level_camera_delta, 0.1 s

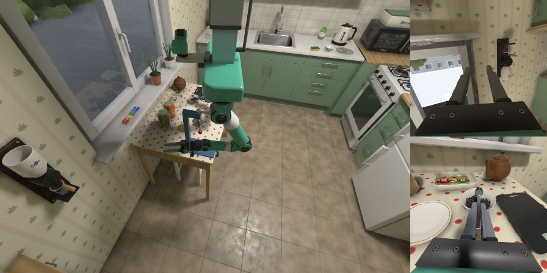R -63 1099 1492, -77 36 52, 56 0 83, 8. L -244 888 698, -99 10 -2, 2 0 -100, 38. Base. Camera 1174, 0 75 67, 100 0 0

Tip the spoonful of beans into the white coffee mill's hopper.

R499499500500500501492 B500500500
